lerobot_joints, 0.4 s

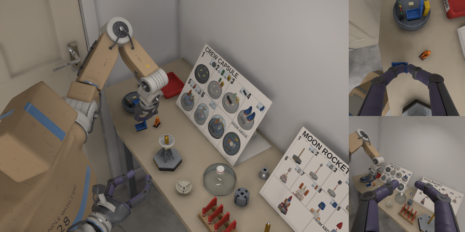R joints 79 26 -32 142 -62 -18 -159, 298 30 482, 28 96 -7, 94 -26 20, 32, tips 0 -25 146, 0 24 147. L joints -5 115 -32 126 -67 -9 -22, 119 597 97, -24 33 -91, 81 59 0, 0, tips 0 7 145, 0 -9 146. Torso joints 517. Base. Camera 562 -607 1362, -18 69 -70, 97 24 -2
{"right_j1.pos": 78.7, "right_j2.pos": 26.1, "right_j3.pos": -32.0, "right_j4.pos": 142.0, "right_j5.pos": -62.0, "right_j6.pos": -18.0, "right_j7.pos": -158.9, "right_grip.pos": 25, "right_thumb_x.pos": 0.0, "right_thumb_y.pos": -24.6, "right_thumb_z.pos": 146.2, "right_index_x.pos": 0.0, "right_index_y.pos": 23.8, "right_index_z.pos": 146.6, "left_j1.pos": -4.9, "left_j2.pos": 115.4, "left_j3.pos": -32.1, "left_j4.pos": 126.2, "left_j5.pos": -66.9, "left_j6.pos": -8.9, "left_j7.pos": -22.2, "left_grip.pos": 0, "left_thumb_x.pos": 0.0, "left_thumb_y.pos": 7.1, "left_thumb_z.pos": 145.4, "left_index_x.pos": 0.0, "left_index_y.pos": -9.4, "left_index_z.pos": 146.3, "t1.pos": 517.0, "forward.pos": 0.0, "left.pos": 0.0, "turn_left.pos": 0.0}

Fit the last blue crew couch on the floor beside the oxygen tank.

{"right_j1.pos": 78.8, "right_j2.pos": 26.2, "right_j3.pos": -32.0, "right_j4.pos": 142.1, "right_j5.pos": -62.1, "right_j6.pos": -17.9, "right_j7.pos": -158.7, "right_grip.pos": 26, "right_thumb_x.pos": 0.0, "right_thumb_y.pos": -24.7, "right_thumb_z.pos": 146.2, "right_index_x.pos": 0.0, "right_index_y.pos": 24.3, "right_index_z.pos": 146.2, "left_j1.pos": 2.4, "left_j2.pos": 120.4, "left_j3.pos": -39.9, "left_j4.pos": 126.0, "left_j5.pos": -62.7, "left_j6.pos": -6.1, "left_j7.pos": -26.6, "left_grip.pos": 0, "left_thumb_x.pos": 0.0, "left_thumb_y.pos": -4.7, "left_thumb_z.pos": 139.3, "left_index_x.pos": 0.0, "left_index_y.pos": 9.5, "left_index_z.pos": 137.3, "t1.pos": 517.0, "forward.pos": 0.0, "left.pos": 0.1, "turn_left.pos": 0.0}
